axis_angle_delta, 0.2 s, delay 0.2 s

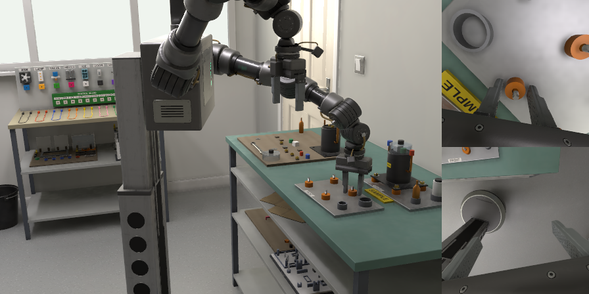R 389 -300 392, 0 0 -100, 50 -87 0, 110. L 618 -6 26, 0 1 -100, -88 47 0, 39. Base. Camera 360 -1677 666, -11 95 -28, 99 10 -3

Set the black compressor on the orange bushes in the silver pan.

right position: 0.0 0.0 0.0
left position: 0.0 1.0 4.2; rotation: 0.07 0.03 1.00 1.5
base: 0.0 0.0 0.0
